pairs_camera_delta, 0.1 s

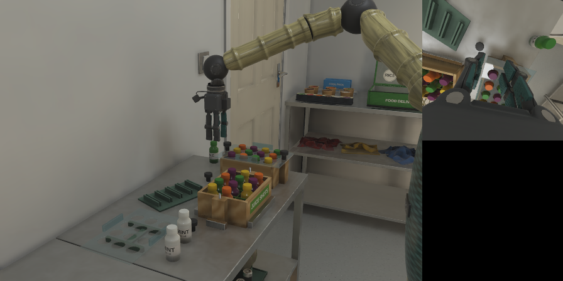R 19 -24 1455, 1 96 29, 46 -27 84, 41. Base. Camera 1399, -1 -95 -30

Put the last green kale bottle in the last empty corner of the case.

position x=-4 y=-15 z=+51 rotation rx=+0.3 ry=-0.1 rz=+0.2 | base forward=+0 left=+0 turn_left=+0.0
